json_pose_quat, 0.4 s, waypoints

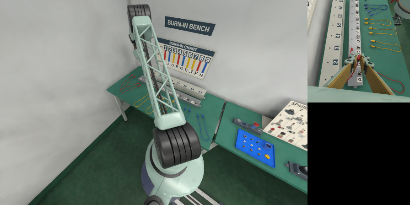R 644 -637 979, -48 7 -88, 15 99 0, 13. Base. Camera 23 147 1648, 36 -52 -78, -82 -57 0
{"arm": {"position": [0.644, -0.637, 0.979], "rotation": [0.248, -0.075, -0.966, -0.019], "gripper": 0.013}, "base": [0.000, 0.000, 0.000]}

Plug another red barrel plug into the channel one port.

{"arm": {"position": [0.676, -0.711, 0.997], "rotation": [0.013, -0.073, -0.997, -0.003], "gripper": 0.000}}
